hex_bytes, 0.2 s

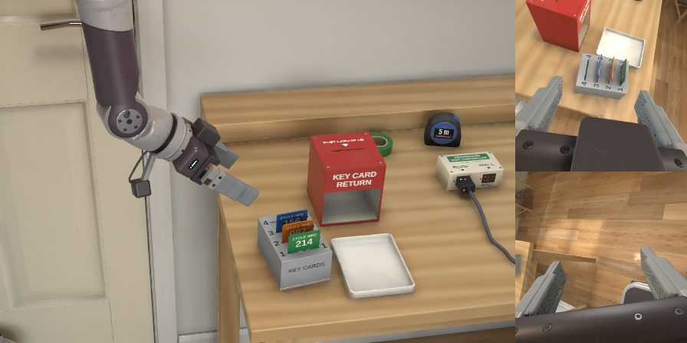R -655 674 849, 60 72 -34, -77 41 -48, 94. L -14 768 1091, 72 65 23, 31 0 -95, 94. Camera 959, 1 57 82, 100 -2 0

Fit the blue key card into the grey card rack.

done
